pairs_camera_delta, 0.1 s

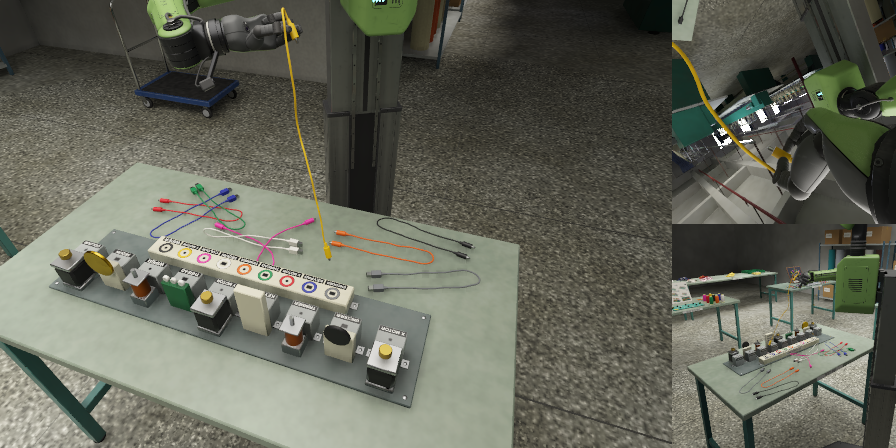R -74 -366 759, 83 -4 -55, 51 -32 79, 1, tips 19 35 106, 18 58 109, 6 45 63, -10 44 56. Base. Camera 796, -1 -75 -66

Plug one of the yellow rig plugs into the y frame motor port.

position x=-11 y=-13 z=+16 rotation rx=-13.1 ry=+2.3 rz=-5.8 grip=-1 thumb thumb_x=+0 thumb_y=+9 thumb_z=-4 index index_x=+2 index_y=-10 index_z=-5 middle middle_x=+0 middle_y=-1 middle_z=+1 ring ring_x=+0 ring_y=+0 ring_z=+0 | base forward=+0 left=+0 turn_left=+0.0
